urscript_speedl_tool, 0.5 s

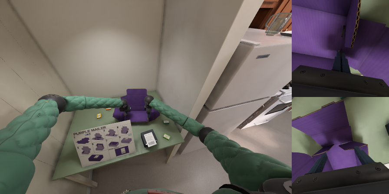R 31 807 656, 0 99 14, -2 14 -99, 86. L -217 870 706, 1 97 24, -100 0 2, 2. Base. Head -5 41. Camera 914, 0 67 75, 100 0 0

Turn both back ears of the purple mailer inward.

speedl(in_tool([-0.006, -0.051, 0.034, -0.26, -0.01, 0.00]), a=5) # right
rq_move(55) # right
speedl(in_tool([0.000, 0.001, 0.001, 0.00, 0.00, 0.00]), a=5) # left
rq_move(255) # left
set_base([0.000, 0.000, 0.000])
set_head([0.00, 0.00])
